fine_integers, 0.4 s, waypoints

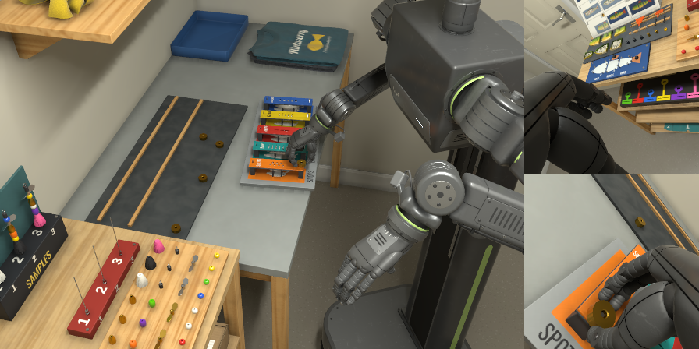R 271 -269 887, 0 1 -100, 99 -17 0, 24, tips 13 20 104, 20 56 106, 6 56 106, -8 34 56, -18 33 50. L 379 389 1207, 0 0 -100, -99 -17 0, 81, tips 13 10 103, 18 -89 104, 3 -90 105, -11 -90 102, -24 -88 86. Base. Camera 668 915 1963, -17 -72 -67, -97 25 -2
27143,-26862,88664,-23980,-20192,-143,2376,1283,1977,10436,2010,5635,10556,564,5590,10564,-820,3359,5578,-1810,3279,5025,37854,38942,120728,-24024,20215,30,8060,1268,1035,10330,1773,-8903,10426,334,-8953,10525,-1053,-9011,10210,-2365,-8788,8574,0,0,0

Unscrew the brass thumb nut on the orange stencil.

27120,-26759,88600,-22409,-21957,-31,503,1283,2546,10350,1923,5064,10472,563,5134,10395,-820,3359,5478,-1810,3279,4926,38017,39018,120631,-24028,20219,52,8060,1268,1035,10330,1773,-8903,10426,334,-8953,10525,-1053,-9011,10210,-2365,-8788,8574,3,13,0
